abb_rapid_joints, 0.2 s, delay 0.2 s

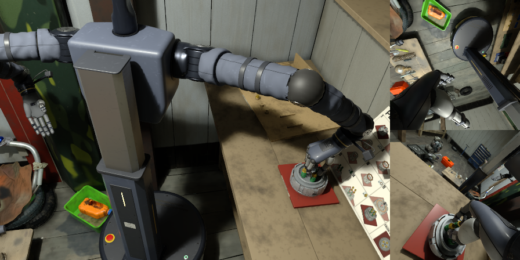R joints 65 119 -113 79 -55 85 10, 17 -637 897, 1 0 -100, -39 92 -1, 9, tips 15 30 125, 16 64 126, 6 44 72, -10 41 63, -22 40 57. L joints 75 122 -126 118 105 -81 37, 11 376 912, -63 -77 -9, -1 -11 99, 96, tips 15 12 123, 21 -106 124, 4 -106 125, -13 -107 122, -28 -104 102. Torso joints 732. Base. Camera -802 -437 1798, 70 19 -69, 25 -97 -1
T_ROB_R: MoveAbsJ [64.6,118.9,-113.3,78.7,-54.7,85.5,10.5], vmax, fine, tool0;
T_ROB_R: g_MoveTo 9.3;
T_ROB_R: Set_thumb [15.3,29.6,124.7];
T_ROB_R: Set_index [15.6,64.3,125.9];
T_ROB_R: Set_middle [6.3,43.6,71.8];
T_ROB_R: Set_ring [-9.8,41.1,63.1];
T_ROB_R: Set_little [-21.7,39.8,56.9];
T_ROB_L: MoveAbsJ [75.4,122.4,-126.2,118.2,105.5,-81.4,37.0], vmax, fine, tool0;
T_ROB_L: g_MoveTo 96.0;
T_ROB_L: Set_thumb [15.1,12.0,123.1];
T_ROB_L: Set_index [21.1,-105.7,124.2];
T_ROB_L: Set_middle [4.0,-106.2,125.3];
T_ROB_L: Set_ring [-12.5,-106.9,121.5];
T_ROB_L: Set_little [-28.1,-104.4,102.2];
Set_torso [731.9];
Set_base [0.0,0.0,0.0];

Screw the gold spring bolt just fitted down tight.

T_ROB_R: MoveAbsJ [57.8,120.0,-106.3,95.3,-80.6,81.7,-8.7], vmax, fine, tool0;
T_ROB_R: Set_thumb [15.7,29.8,124.8];
T_ROB_R: Set_index [15.3,64.2,125.8];
T_ROB_R: Set_middle [6.1,43.1,73.2];
T_ROB_R: Set_ring [-9.8,41.0,65.1];
T_ROB_R: Set_little [-20.7,39.5,59.3];
T_ROB_L: MoveAbsJ [75.3,122.5,-126.0,118.3,105.5,-81.5,37.0], vmax, fine, tool0;
